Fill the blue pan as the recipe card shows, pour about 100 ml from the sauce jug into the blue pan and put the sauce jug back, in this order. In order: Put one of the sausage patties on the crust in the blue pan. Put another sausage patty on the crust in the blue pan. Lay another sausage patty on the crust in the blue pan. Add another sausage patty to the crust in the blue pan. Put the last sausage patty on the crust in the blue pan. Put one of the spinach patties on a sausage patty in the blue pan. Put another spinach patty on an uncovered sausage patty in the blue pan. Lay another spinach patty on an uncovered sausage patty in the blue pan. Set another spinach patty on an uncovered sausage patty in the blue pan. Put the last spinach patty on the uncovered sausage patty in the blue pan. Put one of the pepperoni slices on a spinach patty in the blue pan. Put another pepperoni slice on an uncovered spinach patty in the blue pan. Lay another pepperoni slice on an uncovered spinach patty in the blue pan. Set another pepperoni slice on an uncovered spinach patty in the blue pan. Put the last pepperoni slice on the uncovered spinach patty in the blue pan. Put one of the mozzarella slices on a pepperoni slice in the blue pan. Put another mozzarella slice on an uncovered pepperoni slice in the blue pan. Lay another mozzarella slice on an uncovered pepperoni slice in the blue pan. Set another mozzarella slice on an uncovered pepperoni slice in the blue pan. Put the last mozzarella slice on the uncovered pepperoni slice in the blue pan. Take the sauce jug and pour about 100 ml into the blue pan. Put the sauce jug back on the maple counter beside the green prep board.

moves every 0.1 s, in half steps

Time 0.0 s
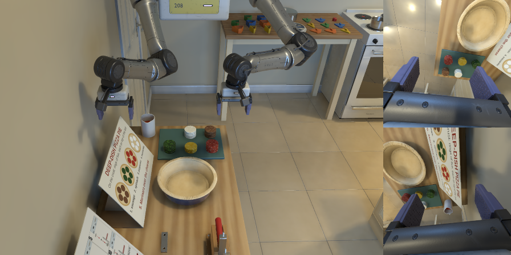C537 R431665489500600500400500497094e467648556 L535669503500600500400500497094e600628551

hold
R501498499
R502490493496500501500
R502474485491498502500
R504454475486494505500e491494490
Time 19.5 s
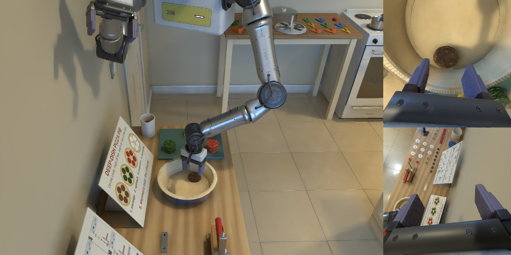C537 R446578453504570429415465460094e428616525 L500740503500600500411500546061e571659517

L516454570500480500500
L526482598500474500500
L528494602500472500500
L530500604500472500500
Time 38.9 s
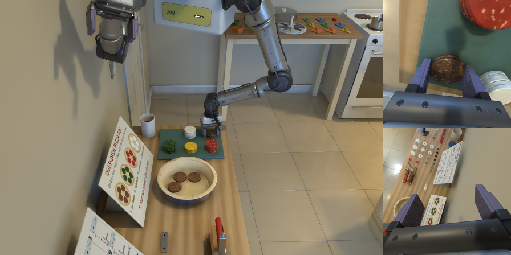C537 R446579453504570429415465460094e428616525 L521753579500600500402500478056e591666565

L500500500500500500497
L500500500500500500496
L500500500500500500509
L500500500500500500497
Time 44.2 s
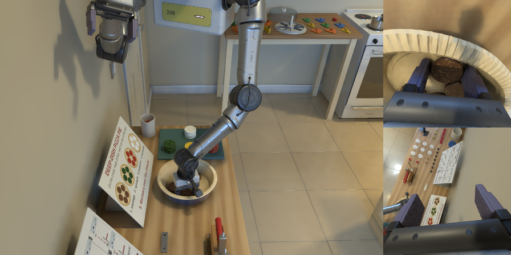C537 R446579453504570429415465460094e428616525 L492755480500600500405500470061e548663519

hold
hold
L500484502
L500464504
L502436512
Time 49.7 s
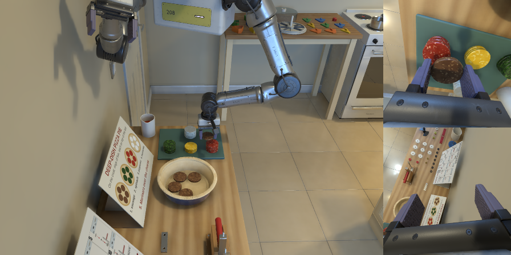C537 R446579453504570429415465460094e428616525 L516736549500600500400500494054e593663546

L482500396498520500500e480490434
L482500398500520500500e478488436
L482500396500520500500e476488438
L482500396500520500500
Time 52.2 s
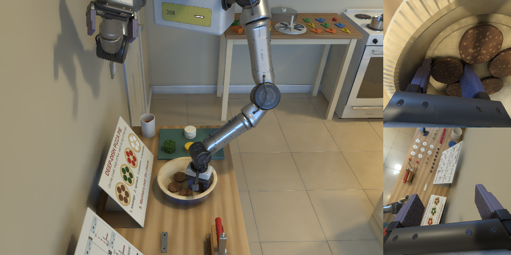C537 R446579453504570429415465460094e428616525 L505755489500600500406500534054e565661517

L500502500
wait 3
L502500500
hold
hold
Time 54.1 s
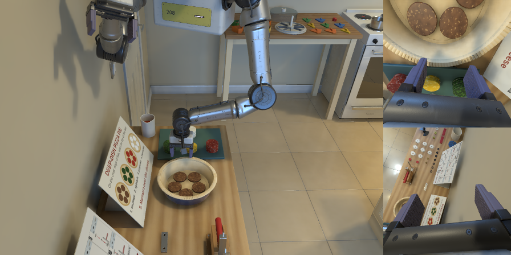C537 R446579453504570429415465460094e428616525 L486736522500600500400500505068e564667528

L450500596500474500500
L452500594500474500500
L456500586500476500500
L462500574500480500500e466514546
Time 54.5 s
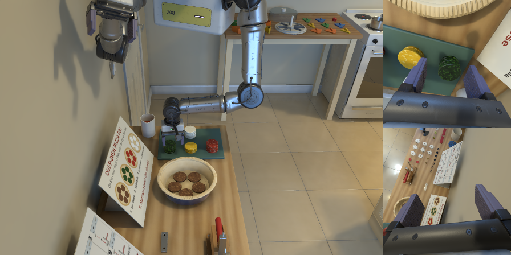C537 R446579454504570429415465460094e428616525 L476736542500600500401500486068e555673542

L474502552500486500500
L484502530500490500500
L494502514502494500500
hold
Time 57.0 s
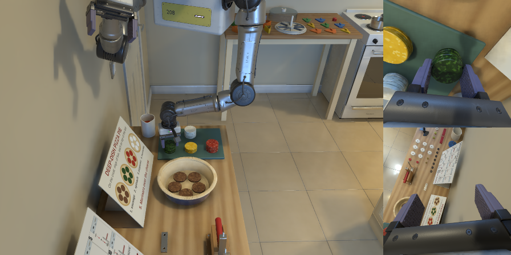C537 R446579453504570429415465460094e428616525 L472747549500600500402500478053e550674549

L500500500500500500509
hold
L500500500500500500509
L500500500500500500497
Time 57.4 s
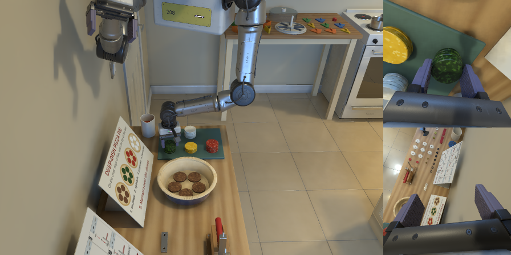C537 R446579453504570429415465460094e428616525 L472747549500600500402500478053e550674549

L500500500500500500496
L500500500500500500509
hold
hold
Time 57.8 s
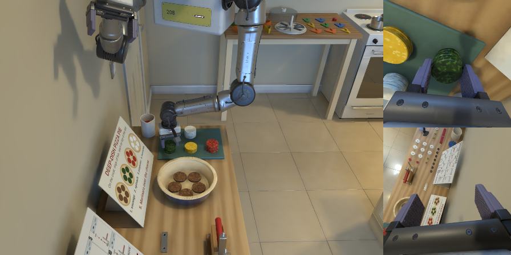C537 R446579453504570429415465460094e428616525 L472747549500600500402500478052e550674549

hold
L500500500500500500497
L500500500500500500509
hold
hold
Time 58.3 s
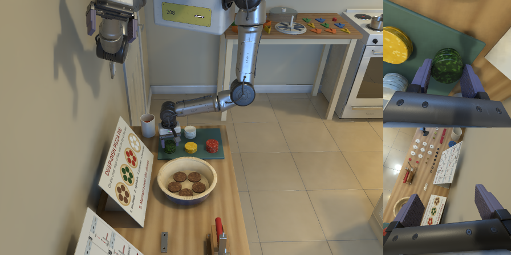C537 R446579453504570429415465460094e428616525 L472747549500600500402500478053e550674549

L500484498
L504466492
L518452472500506500500e528494468
L532450452500514500500
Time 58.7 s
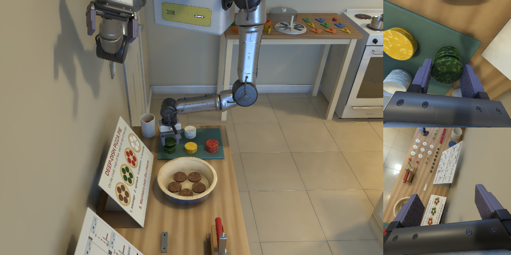C537 R446579454504570429415465460094e428616525 L474741547500600500402500479053e553674546

L542466434498524500500
L544486432500532500500
L544498430500536498500
L544500428500536500500
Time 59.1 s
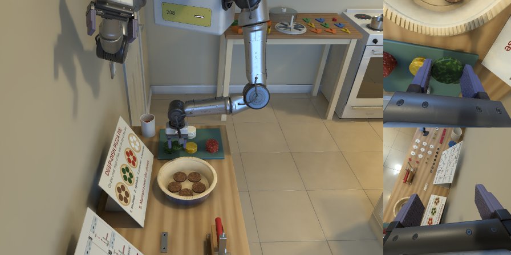C537 R446579453504570429415465460094e428616525 L483736533500600500400500501053e562670534

L544500430500536500500e536470442
L546500430500536500500e534468444
L544500430500534500500e532466450
L544500432500534500500
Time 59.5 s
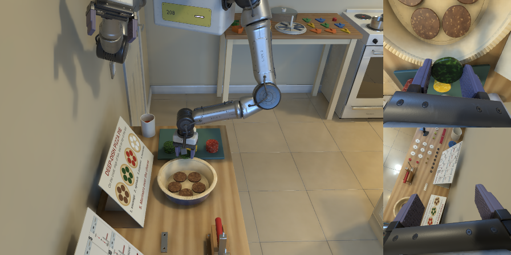C537 R446579453504570429415465460094e428616525 L492736518500600500404500527053e569663523

L542502436500532500500
L536506442500526500500
L526510458500518500500
L518510472500510500500
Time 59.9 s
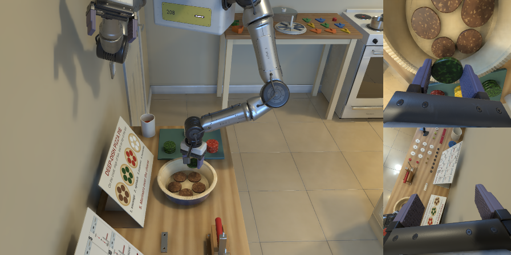C537 R446579453504570429415465460094e428616525 L500737506500600500411500545053e574658516

L508506488
L502502496500502500500
hold
L500500500
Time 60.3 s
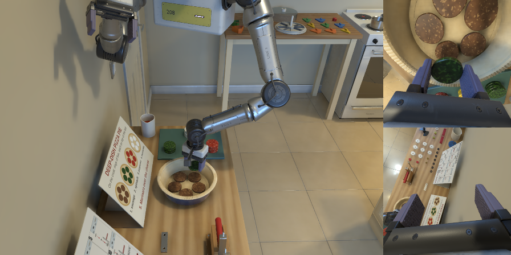C537 R446579453504570429415465460094e428616525 L501738504500600500412500548053e574657516

L500502500
L500514500
L500530500
L500544500
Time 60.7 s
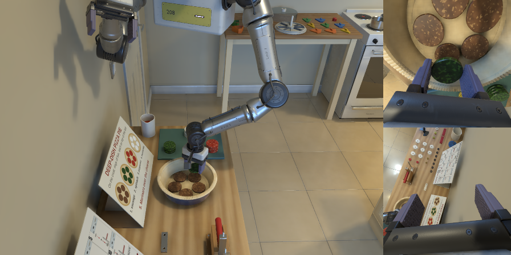C537 R446579453504570429415465460094e428616525 L501743504500600500412500547053e573658516

L500550500
L500546500
L500536502
L500524500
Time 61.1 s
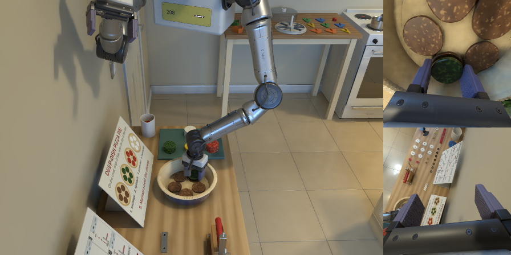C537 R446579453504570429415465460094e428616525 L501752504500600500412500547053e568661519

L500514500500500498510
L500506500500500500508
L500502500
hold
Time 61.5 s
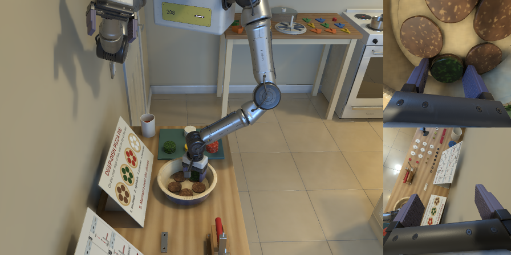C537 R446579453504570429415465460094e428616525 L501753504500600500412500547063e567661520

hold
hold
hold
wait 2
L500482498
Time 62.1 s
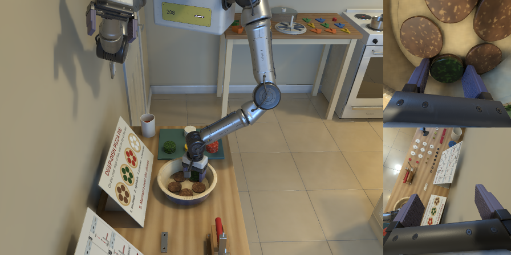C537 R446579454504570429415465460094e428616525 L501753504500600500412500547061e567662520

L498460496e516488484
L490434494498496498500e520482476
L478420502500492498508e516484480
L466438532500482500500e502500502
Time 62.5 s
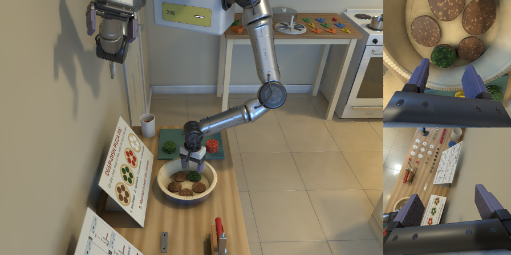C537 R446579453504570429415465460094e428616525 L498738504500600500410500544061e571658516

L456470564500470500500
L450492586500464500500
L450498588500462500500
L454500584500462500500
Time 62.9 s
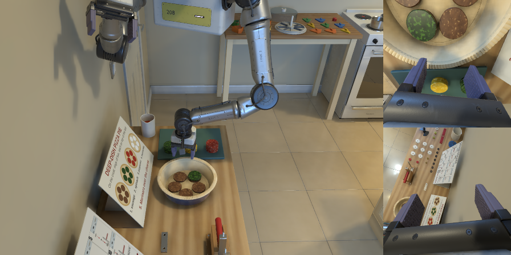C537 R446579453504570429415465460094e428616525 L488736521500600500402501518069e566664524

L452500584500462500500
L452500584500462500500e462530558
L452502584500464500500e460526558
L456504580500466500500e462522560
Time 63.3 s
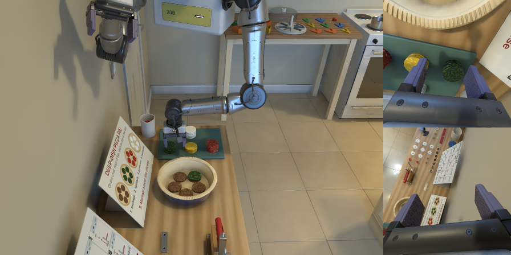C537 R446579453504570429415465460094e428616525 L478737539501600500400501491069e558671537

L460506572500470502500e464518558
L472510552500480502500e472512542
L482512532500490500500
L492508514500496500500
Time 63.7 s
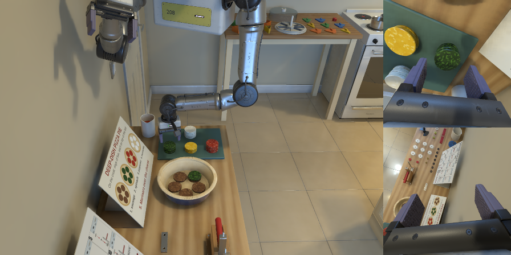C537 R446579453504570429415465460094e428616525 L472738549500600500402500478069e552674546

hold
hold
L500500500
L500502500500500500497
L500516502500500500496
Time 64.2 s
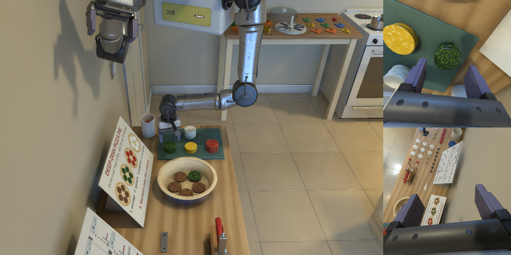C537 R446579454504570429415465460094e428616525 L472739549500600500403500478069e552674547

L500530502
L498540502
L500540502500500500497
L500530502
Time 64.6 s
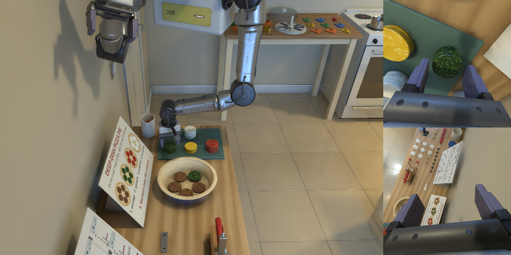C537 R446579453504570429415465460094e428616525 L472746550500600500403500478062e550674549

L500520500500500500497
hold
L500502500500500500497
L500500500
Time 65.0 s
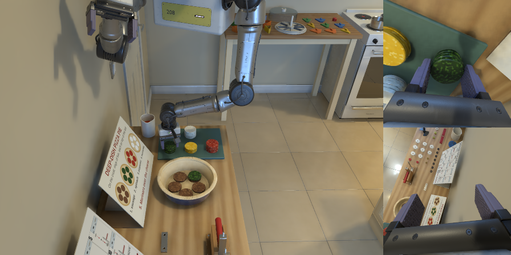C537 R446579453504570429415465460094e428616525 L472749550500600500403500478056e549674549

L500500500500500500497
hold
hold
hold
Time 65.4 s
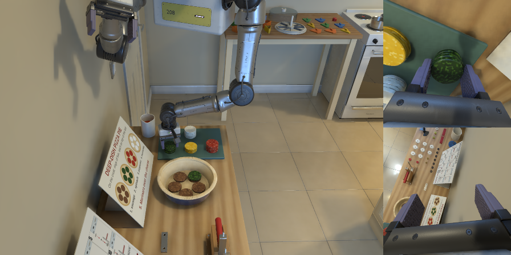C537 R446579453504570429415465460094e428616525 L472749550500600500403500478054e549674549

L500482496
L502462490
L510444468500494500500e526494472
L518438446500486500500
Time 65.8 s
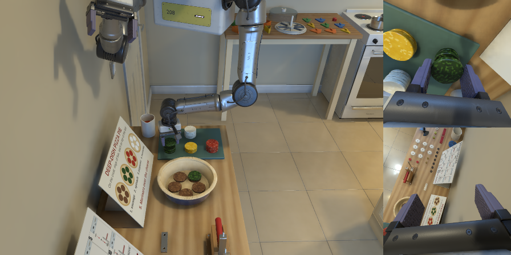C537 R446579454504570429415465460094e428616525 L473740545500600500403500475054e552674546

L520456430500476500500
L520484432502468500500
L520498434500462500500
L520500434500462500500
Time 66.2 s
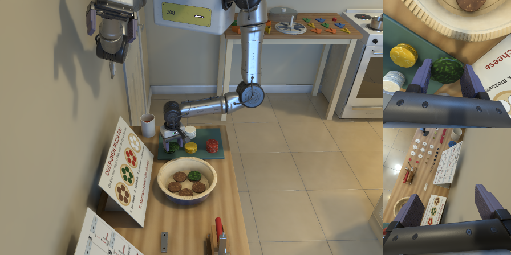C537 R446579453504570429415465460094e428616525 L478736531500600500412500452054e556672542

L520500434500462500500
L520500434500462500500e508496486
L520500434500462500500e506496484
L520500434498462500500e502496486
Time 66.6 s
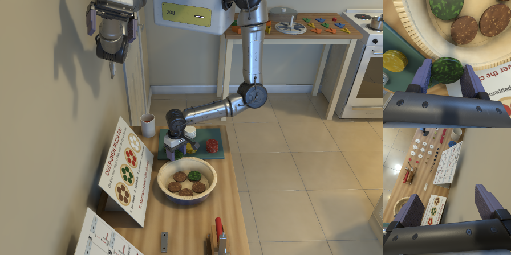C537 R446579453504570429415465460094e428616525 L482736516500600500429500429054e558672540

L518502436498466500500
L518504444500470500500
L514508456500478500500
L510512468500488500500
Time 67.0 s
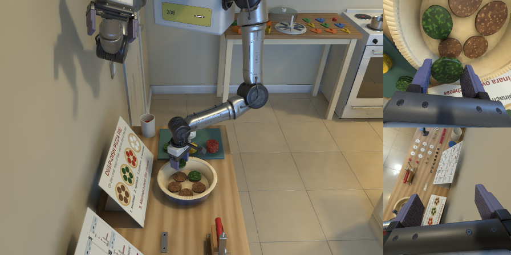C537 R446579453504570429415465460094e428616525 L485738506500600500444500417054e558671538

L504508484
L502502494
L500500500
hold
L500502500
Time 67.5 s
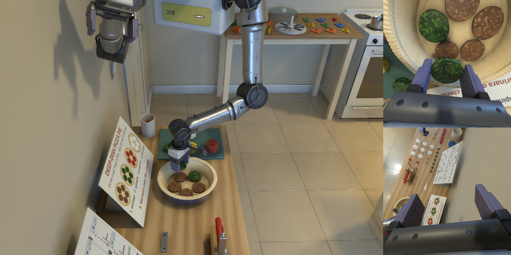C537 R446579453504570429415465460094e428616525 L486738504500600500445500417054e558671537

L500516500
L500530500
L500542500
L500548500
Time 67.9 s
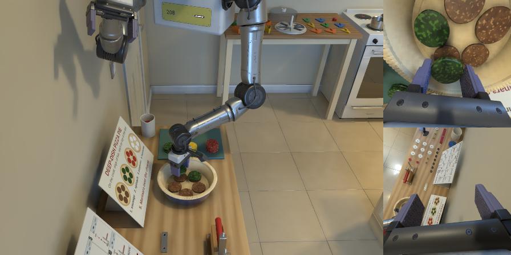C537 R446579453504570429415465460094e428616525 L486745504500600500445500417054e555671538

L500546500
L500536500500498500500
L500524500
L500516500500500500507
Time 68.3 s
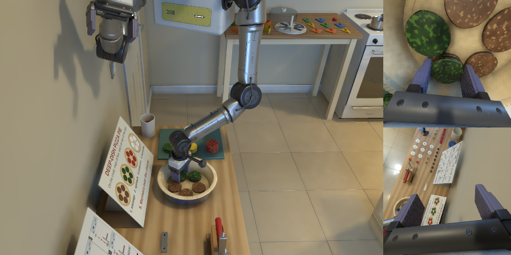C537 R446579453504570429415465460094e428616525 L486752504500600500445500416054e552672538

hold
hold
hold
hold
hold
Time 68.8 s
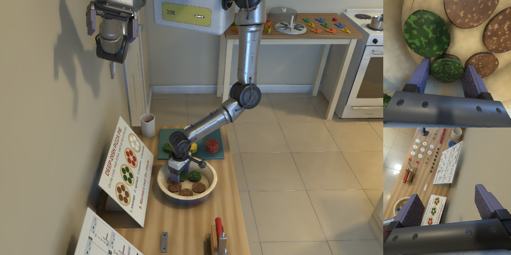C537 R446579453504570429415465460094e428616525 L486753504500600500445500416061e551672538

L502484500e512498494
L502464498e522498492
L506438492e532496490
L506422496500504500508
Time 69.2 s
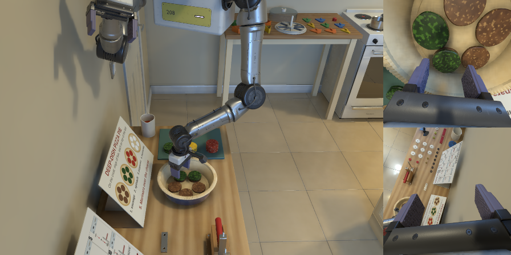C537 R446579454504570429415465460094e428616525 L486743503500600500445500417061e555671537

L498436520500518500500
L486466550500530500500
L480488570500534498500
L478496572500536498500
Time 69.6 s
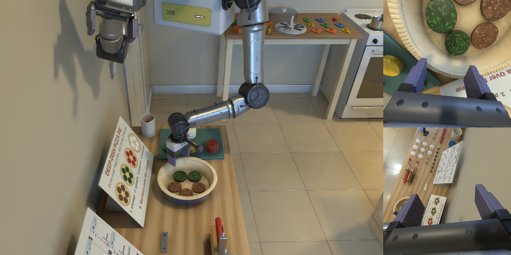C537 R446579454504570429415465460094e428616525 L484736514500600500429500430069e559671538

L476500570500536500500
L476502570500536500500e494502508
L478500570500536500500
L478500568502536500500
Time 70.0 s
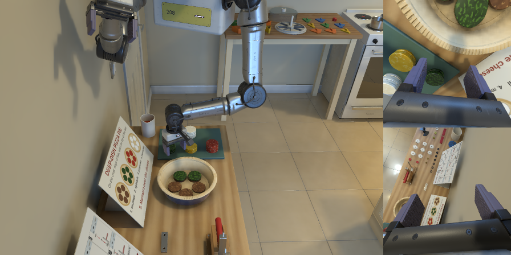C537 R446579453504570429415465460094e428616525 L479736529500600499412500452069e558672541

L476500570502534500500
L476502572500534500500
L478510570500530500500
L480520566500522500500
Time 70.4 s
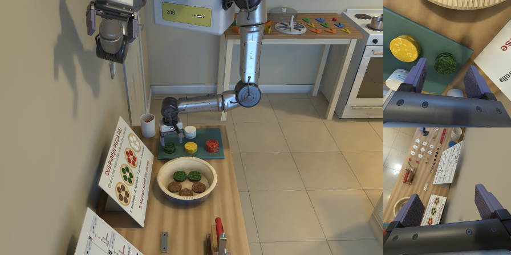C537 R446579453504570429415465460094e428616525 L474738544500600500404500473069e554673545

L482520550500514500500
L490516532
L496508514
hold
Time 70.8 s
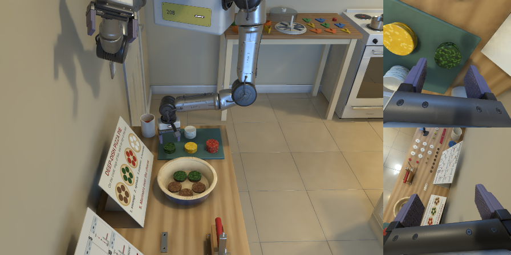C537 R446579454504570429415465460094e428616525 L472741550500600499403500477069e551674548

hold
hold
L500516498500500500497e496500492
L498532498500502500496
L498540500
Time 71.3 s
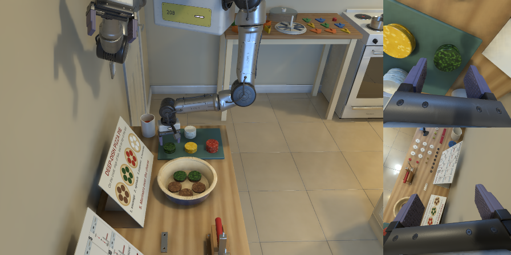C537 R446579453504570429415465460094e428616525 L472744550501600499402500478069e550674548

L498540502
L500532502
L500520498500500500497
hold
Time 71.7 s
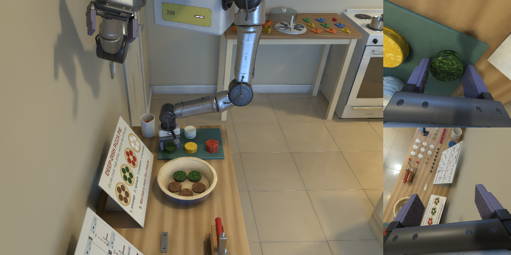C537 R446579453504570429415465460094e428616525 L472751550501600500402501478062e548674549

L500502500500500502497
hold
L500500500500500500497
L500500500
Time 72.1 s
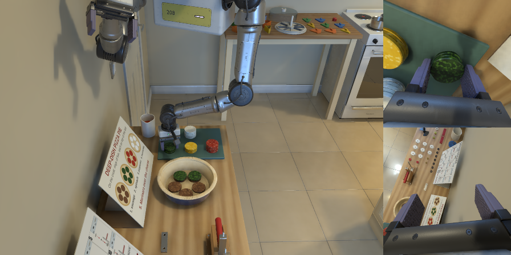C537 R446579454504570429415465460094e428616525 L472751550500600500402500478056e548674549

L500500500500500500497
hold
hold
hold
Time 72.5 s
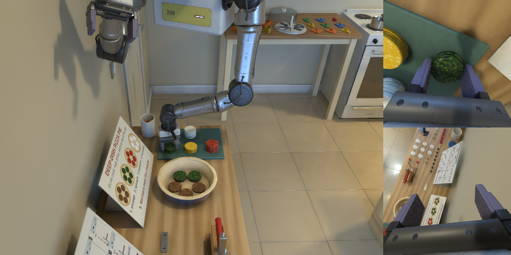C537 R446579453504570429415465460094e428616525 L472751550500600500402500478054e548674549

L500482496
L502462490
L504440470500502500500
L508430450500506500500e522488454
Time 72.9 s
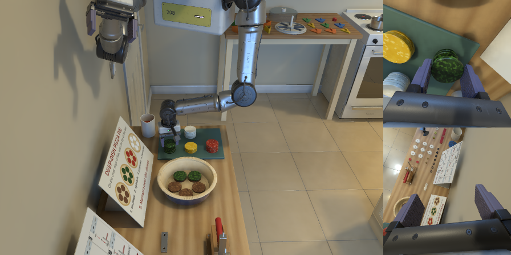C537 R446579454504570429415465460094e428616525 L472742546500600500402500479054e551674547

L508448436500518500500
L510476432502532498500
L510492436502538498500
L508498438500538500500
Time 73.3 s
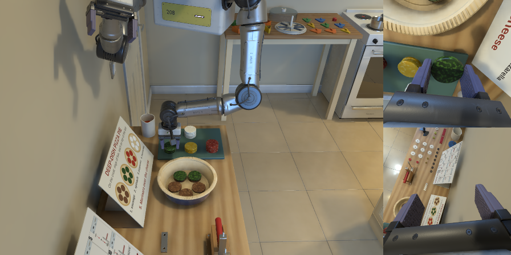C537 R446579453504570429415465460094e428616525 L474736532500600500400500502054e553670535

L510500442500536500500
L508500444500536500500
L508500442500536500500
L508500442500538500500
